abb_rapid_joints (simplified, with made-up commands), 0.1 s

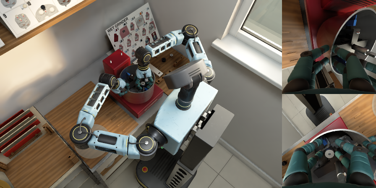R joints 97 46 -89 123 107 -88 27, 347 -100 224, -14 12 -98, 64 77 0, 29, tips 19 -22 131, 19 23 131, -19 24 131, -19 -24 131. L joints 92 36 -90 109 -78 65 -25, 421 -10 212, -4 -46 -89, -9 -88 46, 0, tips 19 8 131, 19 -6 130, -19 -7 130, -19 7 130. Torso joints 750. Base. Camera -90 482 1311, 32 -41 -85, -78 -63 1
T_ROB_R: MoveAbsJ [97.1,46.4,-89.0,122.9,107.0,-87.5,26.5], v10, fine, tool0;
T_ROB_R: g_MoveTo 28.9;
T_ROB_R: Set_thumb [18.7,-22.4,131.4];
T_ROB_R: Set_index [18.6,22.7,130.7];
T_ROB_R: Set_middle [-18.6,23.6,131.4];
T_ROB_R: Set_ring [-18.6,-23.6,131.3];
T_ROB_L: MoveAbsJ [91.6,35.9,-89.9,108.5,-77.6,65.1,-25.1], v10, fine, tool0;
T_ROB_L: g_MoveTo 0.0;
T_ROB_L: Set_thumb [18.9,7.7,130.9];
T_ROB_L: Set_index [18.6,-6.2,130.4];
T_ROB_L: Set_middle [-18.6,-6.6,130.3];
T_ROB_L: Set_ring [-18.6,7.2,130.2];
Set_torso [750.2];
Set_base [0.0,0.0,0.0];

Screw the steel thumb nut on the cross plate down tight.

T_ROB_R: MoveAbsJ [96.5,43.4,-88.4,120.6,108.0,-93.4,-3.3], v150, fine, tool0;
T_ROB_R: g_MoveTo 29.5;
T_ROB_R: Set_thumb [18.7,-22.6,131.4];
T_ROB_R: Set_index [18.6,23.1,130.8];
T_ROB_R: Set_middle [-18.6,23.6,131.2];
T_ROB_R: Set_ring [-18.6,-22.7,131.3];
T_ROB_L: MoveAbsJ [91.7,36.2,-89.7,108.7,-77.3,65.0,-25.2], v20, fine, tool0;
T_ROB_L: Set_thumb [19.2,-11.5,120.8];
T_ROB_L: Set_index [18.6,20.7,113.4];
T_ROB_L: Set_middle [-19.6,18.5,114.4];
T_ROB_L: Set_ring [-18.6,-24.6,105.4];
Set_torso [749.4];
